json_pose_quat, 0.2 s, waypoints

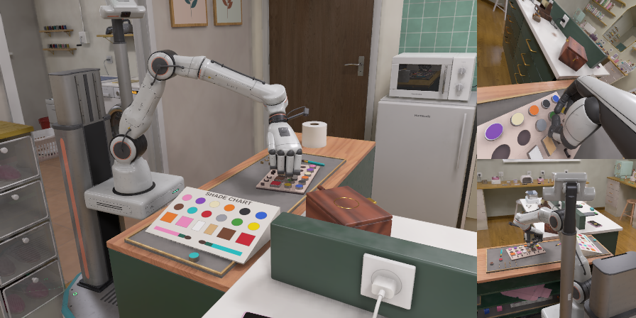R 705 62 30, 0 0 -100, 57 -82 0, 0, tips 24 53 155, 26 78 157, 9 62 106, -14 57 94, -31 56 84. Base. Camera 1099 -1121 535, -42 85 -33, 90 43 -4
{"arm": {"position": [0.705, 0.062, 0.030], "rotation": [0.000, 0.955, 0.297, 0.000], "gripper": 0.000, "thumb": [0.024, 0.053, 0.155], "index": [0.026, 0.078, 0.157], "middle": [0.009, 0.062, 0.106], "ring": [-0.014, 0.057, 0.094], "little": [-0.031, 0.056, 0.084]}, "base": [0.000, 0.000, 0.000]}

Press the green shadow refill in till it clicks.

{"arm": {"position": [0.705, 0.062, 0.026], "thumb": [0.024, 0.057, 0.155], "index": [0.026, 0.074, 0.157], "ring": [-0.014, 0.058, 0.094], "little": [-0.030, 0.056, 0.084]}}
